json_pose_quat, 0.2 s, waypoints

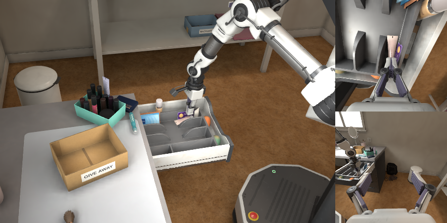R 602 -351 320, 61 79 -7, 79 -61 7, 96. L 563 113 55, 3 5 -100, 81 -58 0, 0. Camera 129 1125 1004, 35 -66 -66, -86 -51 5
{"right": {"position": [0.602, -0.351, 0.320], "rotation": [0.278, -0.645, -0.345, -0.623], "gripper": 0.096}, "left": {"position": [0.563, 0.113, 0.055], "rotation": [0.015, -0.890, -0.455, -0.026], "gripper": 0.000}}

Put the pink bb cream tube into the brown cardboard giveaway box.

{"right": {"rotation": [0.278, -0.645, -0.346, -0.623]}, "left": {"position": [0.563, 0.113, 0.049], "rotation": [0.014, -0.890, -0.455, -0.026]}}
